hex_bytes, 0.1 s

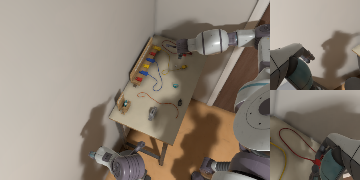R 271 1301 1030, 0 100 0, 45 0 89, 8, tips 25 38 132, 26 80 134, 9 54 83. L -155 1000 221, 0 100 0, 90 0 -44, 119, tips 21 14 152, 30 -130 154, 6 -130 154. Base. Camera 2130, -4 87 50, 100 5 0

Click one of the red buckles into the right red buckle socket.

84F7D87FC8087FC622FFF8008008008008008008008007F1800800800800800800000800800800800800800800800800800800800
